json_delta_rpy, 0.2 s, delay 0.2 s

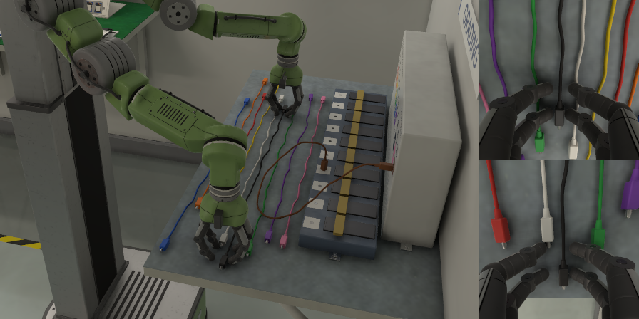R 407 -323 15, 0 0 -100, 100 0 0, 27, tips 19 -22 147, 18 20 146, -18 21 146, -18 -21 146. L 423 314 16, 0 1 -100, -100 2 0, 17, tips 19 18 147, 18 -15 147, -18 -15 147, -18 15 147. Base. Camera 628 -1163 816, -19 81 -55, 97 23 2

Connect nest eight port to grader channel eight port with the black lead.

{"right": {"grip": 0.10, "thumb": {"thumb_x": 0.0, "thumb_y": 3.4, "thumb_z": -0.6}, "index": {"index_x": 0.0, "index_y": -3.1, "index_z": -0.7}, "middle": {"middle_x": 0.0, "middle_y": -3.1, "middle_z": -0.7}, "ring": {"ring_x": 0.0, "ring_y": 2.1, "ring_z": -0.6}}, "left": {"grip": 0.07, "index": {"index_x": 0.0, "index_y": 3.0, "index_z": 0.1}, "middle": {"middle_x": 0.0, "middle_y": -2.9, "middle_z": -0.7}, "ring": {"ring_x": 0.0, "ring_y": 2.8, "ring_z": 0.1}}}
